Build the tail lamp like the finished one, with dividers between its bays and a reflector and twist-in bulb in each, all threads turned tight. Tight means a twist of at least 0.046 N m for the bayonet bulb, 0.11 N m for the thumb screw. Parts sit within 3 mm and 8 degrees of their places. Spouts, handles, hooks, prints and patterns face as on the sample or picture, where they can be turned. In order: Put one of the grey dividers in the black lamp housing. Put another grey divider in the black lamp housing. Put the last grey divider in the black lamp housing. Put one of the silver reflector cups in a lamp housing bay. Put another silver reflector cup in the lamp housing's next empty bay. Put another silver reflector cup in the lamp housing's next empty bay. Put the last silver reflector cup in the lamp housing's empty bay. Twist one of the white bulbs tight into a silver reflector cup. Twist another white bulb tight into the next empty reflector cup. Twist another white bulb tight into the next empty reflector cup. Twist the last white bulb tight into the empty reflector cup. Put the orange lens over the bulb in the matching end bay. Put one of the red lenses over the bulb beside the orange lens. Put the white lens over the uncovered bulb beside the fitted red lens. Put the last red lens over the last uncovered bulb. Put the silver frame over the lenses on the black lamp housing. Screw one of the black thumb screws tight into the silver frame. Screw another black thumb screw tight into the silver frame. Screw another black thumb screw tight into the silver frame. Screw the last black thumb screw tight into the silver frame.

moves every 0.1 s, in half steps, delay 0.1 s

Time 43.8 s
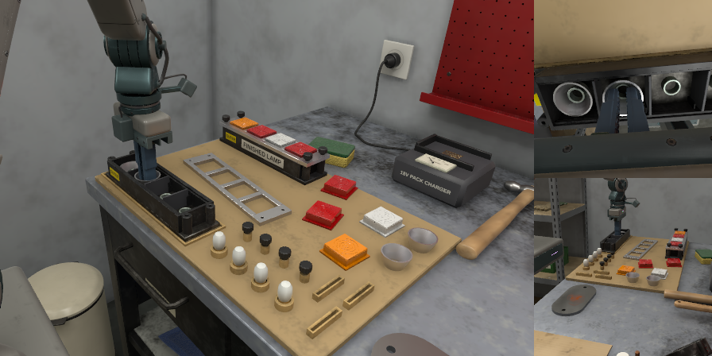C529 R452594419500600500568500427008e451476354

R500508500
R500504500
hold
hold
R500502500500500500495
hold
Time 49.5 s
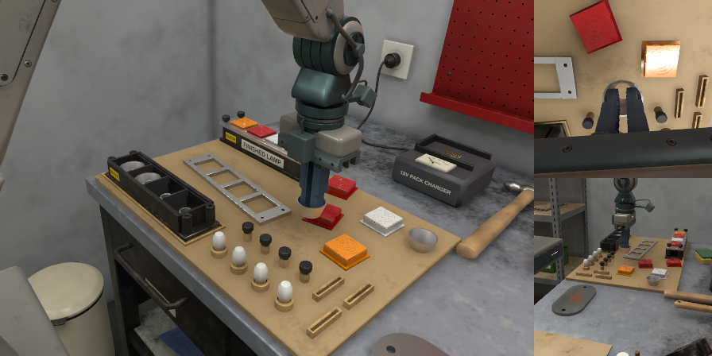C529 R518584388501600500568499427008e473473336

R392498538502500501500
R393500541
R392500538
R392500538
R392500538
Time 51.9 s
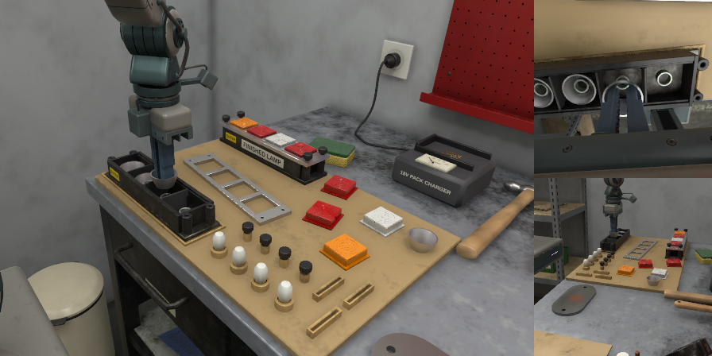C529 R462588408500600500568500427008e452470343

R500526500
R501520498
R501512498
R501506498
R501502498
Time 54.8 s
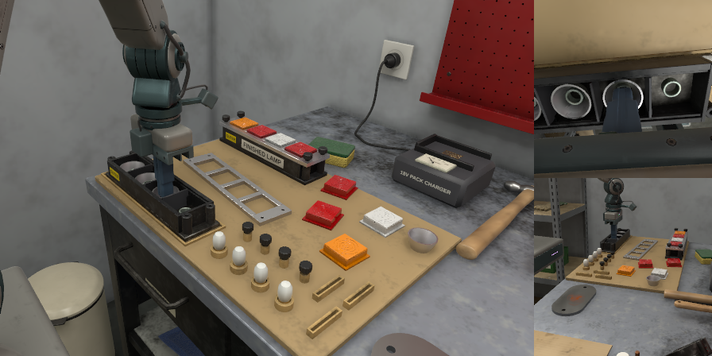C529 R462593408500600500568500427000e453472346

R516412495
R549422489
R583448483
R607476479
R614492476
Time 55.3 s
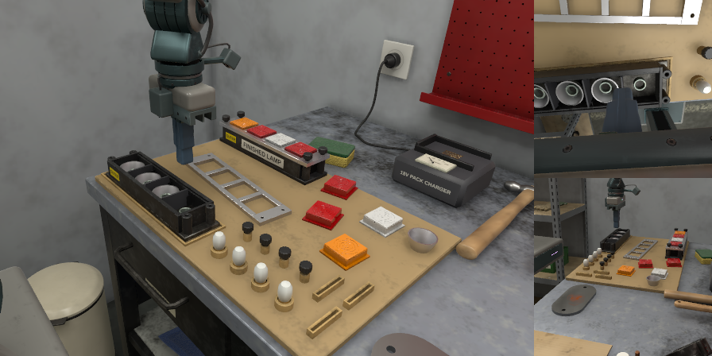C529 R474577406500600501568500427000e453468337

R615500475
R614502476
R614500476498500499500
R612500475
R614500476
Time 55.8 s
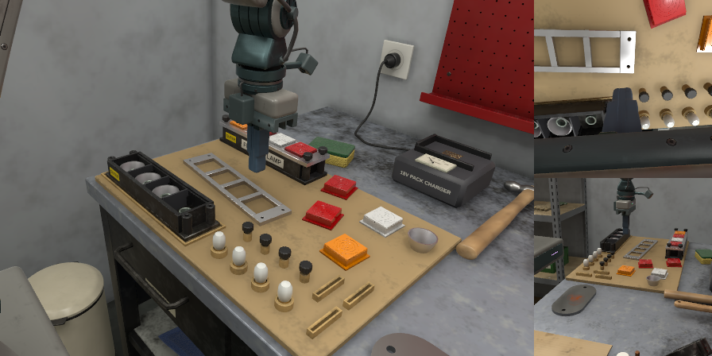C529 R503577400500600500568500427000e463470337

R614502476
R614500476e559524502
R612500475
R612500475
R612502475
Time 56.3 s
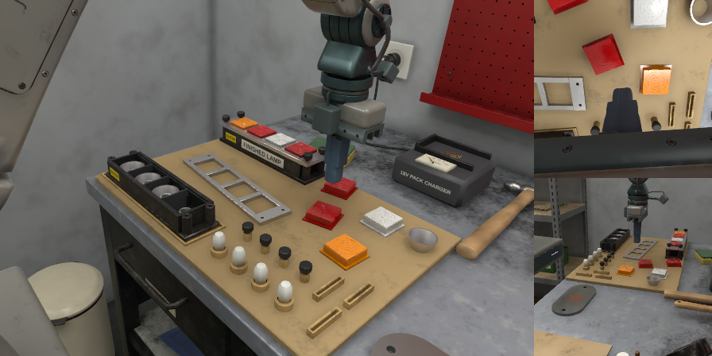C529 R532577393500600500568500427000e476476338

R614502476
R612506475
R603526478
R590550481
R560566488
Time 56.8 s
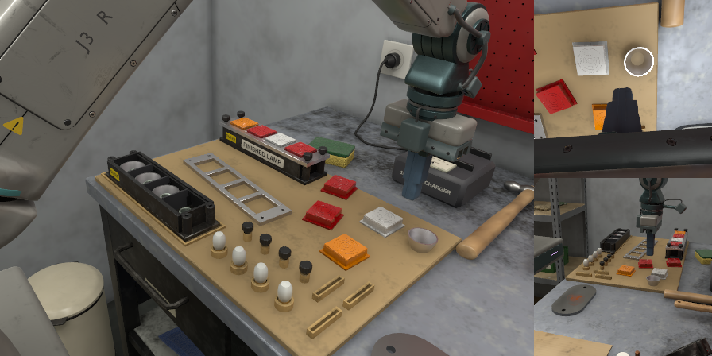C529 R559580388500600500568500427000e492486340

R530566493
R508544499
R501522498
R500506500
hold
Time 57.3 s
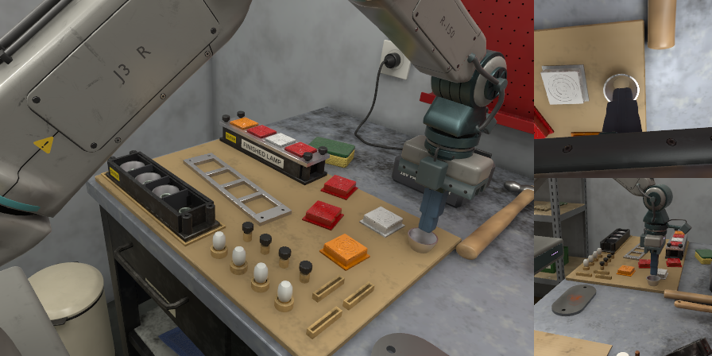C529 R566591386500600500568500427000e500494342

hold
R500500500
R500502500
R499512502
R498522503
R498526503
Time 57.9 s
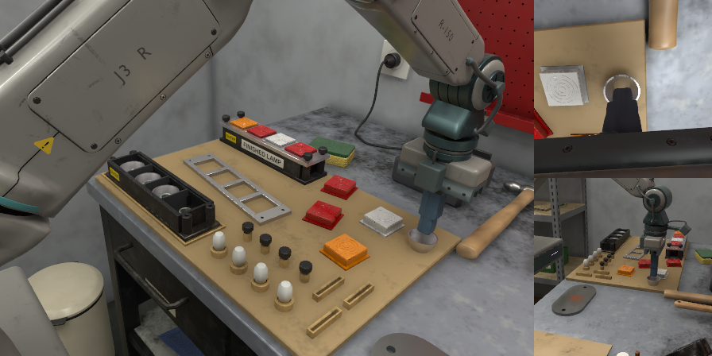C529 R566593387500600500568500427000e501495342

R499524502
R498516499
R498506499500500500510
hold
hold
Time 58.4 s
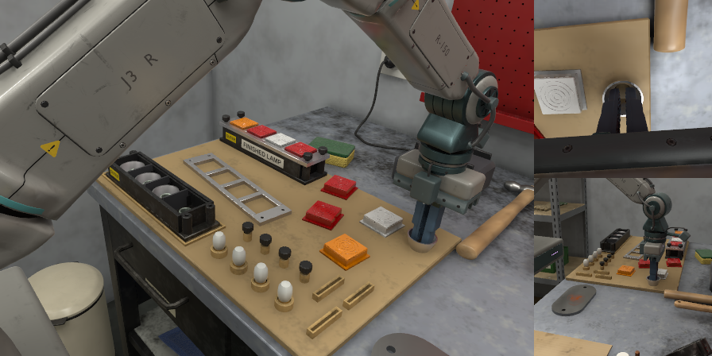C529 R565597387500600500568500427007e502496343

hold
R500498500
R500484500
R494468501
R475446503
R448436505
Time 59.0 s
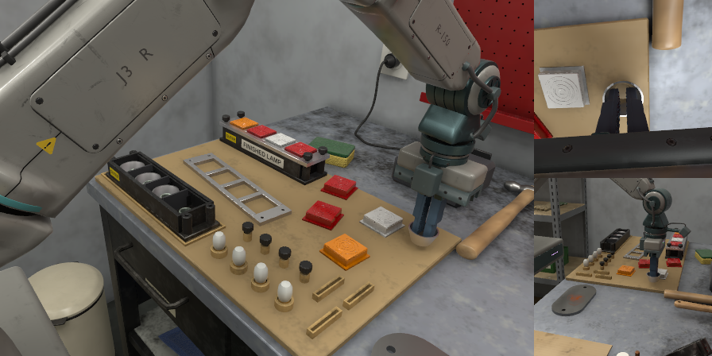C529 R565593387500600500568500427007e501495343

R419448511
R397472512
R389490513
R389496513
R389500513
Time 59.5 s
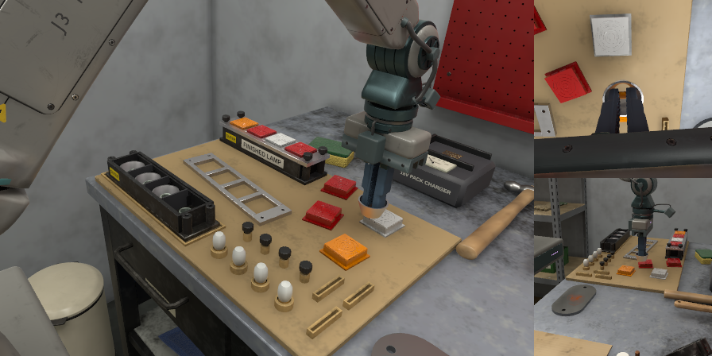C529 R542584390501600500568500427008e486482340

R389500513
R389500513
R389498513
R387500512
R387500512
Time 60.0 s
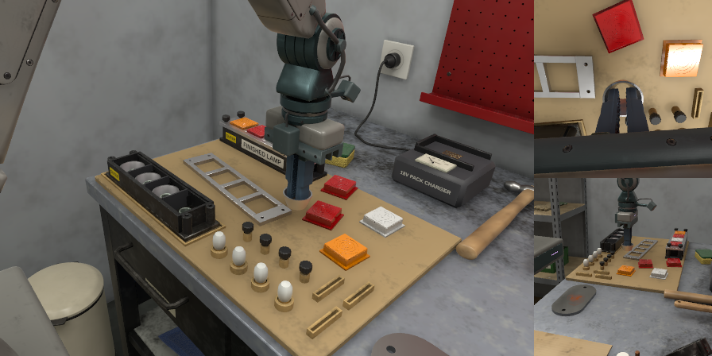C529 R513584393501600500568500427008e471473338

R389500513
R389498513
R389500513
R391502514
R406506511
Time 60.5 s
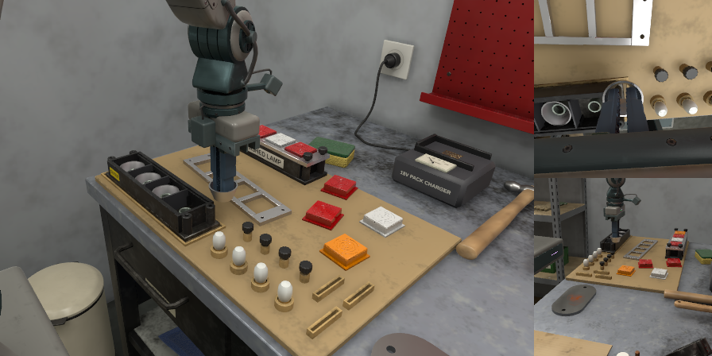C529 R482584397501600500568499427008e456468336

R428508508
R461510505
R484508501
R497506500
hold
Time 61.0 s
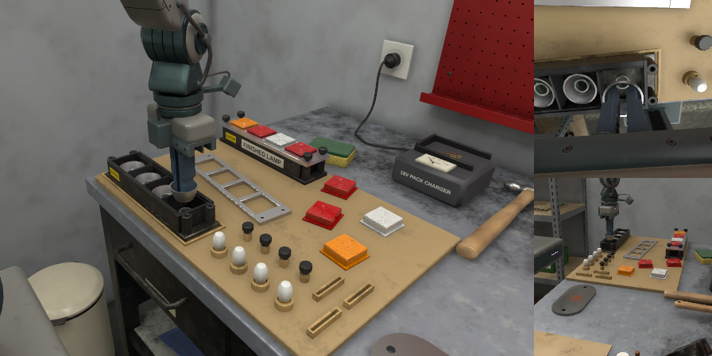C529 R472586398501600500568499427008e453468336

hold
hold
R503510500
R502520501502500501500
R500526500
R498524499
